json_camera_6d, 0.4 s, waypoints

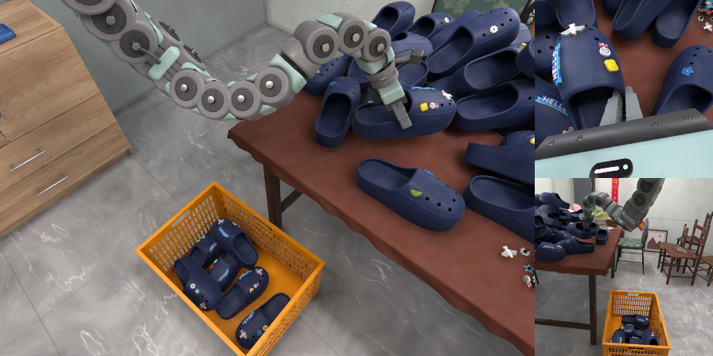R 358 -149 882, 56 58 59, 0 71 -70, 9. Base. Camera 1518, -6 -60 -80
{"arm": {"position": [0.358, -0.149, 0.882], "rotation": [0.829, -0.393, -0.397, 0.002, 0.712, -0.702], "gripper": 0.009}, "base": [0.000, 0.000, 0.000]}

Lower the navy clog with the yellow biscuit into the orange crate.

{"arm": {"position": [0.319, -0.187, 0.830], "rotation": [0.810, -0.415, -0.415, -0.002, 0.705, -0.709], "gripper": 0.000}, "base": [0.000, 0.000, 0.000]}
